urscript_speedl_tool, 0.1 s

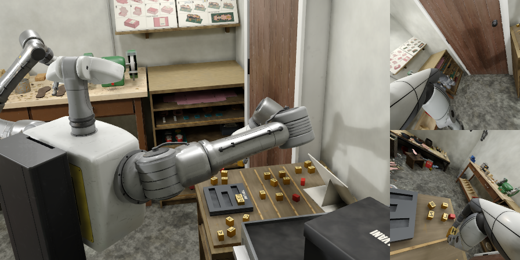R 137 737 1430, 4 100 -1, -85 4 53, 6, tips 16 35 134, 17 67 135, 7 47 72, -11 44 63. L -528 486 1617, 0 100 0, -64 0 -77, 104, tips 9 10 133, 25 -112 135, 6 -113 135, -11 -113 131. Camera 823, -2 39 92, 100 5 0

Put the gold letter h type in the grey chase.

speedl(in_tool([0.224, -0.059, 0.000, 0.16, -0.06, -0.93]), a=5) # right
rq_move(255) # right
set_thumb([0.000, 0.000, 0.000]) # right
set_index([0.000, 0.000, 0.000]) # right
set_middle([0.000, 0.005, -0.009]) # right
set_ring([0.000, 0.008, -0.009]) # right
speedl(in_tool([0.000, 0.000, 0.000, 0.00, 0.00, 0.00]), a=5) # left
rq_move(0) # left
set_thumb([0.000, 0.000, 0.000]) # left
set_index([0.000, 0.000, 0.000]) # left
set_middle([0.000, 0.000, 0.000]) # left
set_ring([0.000, 0.000, 0.000]) # left
